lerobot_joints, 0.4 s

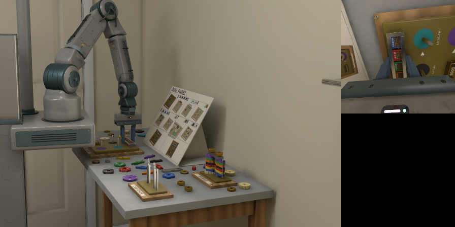R joints -49 41 -28 141 87 18 25, 343 121 43, 0 0 -100, -99 -10 0, 34. Torso joints 563. Base. Camera -27 -1797 513, 28 94 -18, 96 -28 1
{"j1.pos": -49.0, "j2.pos": 41.1, "j3.pos": -27.7, "j4.pos": 141.2, "j5.pos": 86.7, "j6.pos": 17.6, "j7.pos": 24.9, "grip.pos": 31, "t1.pos": 563.5, "forward.pos": 0.0, "left.pos": 0.0, "turn_left.pos": 0.0}

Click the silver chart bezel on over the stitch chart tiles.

{"j1.pos": -47.9, "j2.pos": 42.8, "j3.pos": -26.4, "j4.pos": 140.6, "j5.pos": 90.0, "j6.pos": 17.6, "j7.pos": 21.9, "grip.pos": 22, "t1.pos": 562.8, "forward.pos": 0.1, "left.pos": 0.0, "turn_left.pos": 0.0}
